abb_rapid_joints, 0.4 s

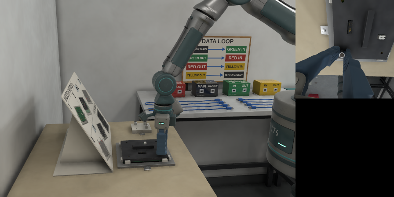R joints 2 54 96 1 30 -166, 606 -20 37, 0 0 -100, -28 -96 0, 15. Torso joints 258. Base. Camera 822 932 498, -16 -95 -27, -99 16 2
MoveAbsJ [2.1,53.9,96.1,0.5,29.8,-166.1], vmax, fine, tool0;
g_MoveTo 14.8;
Set_torso [258.1];
Set_base [0.0,0.0,0.0];

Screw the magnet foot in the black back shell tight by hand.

MoveAbsJ [1.8,53.5,96.9,0.2,29.4,-140.5], vmax, fine, tool0;
g_MoveTo 10.8;
Set_base [0.2,-0.2,0.0];
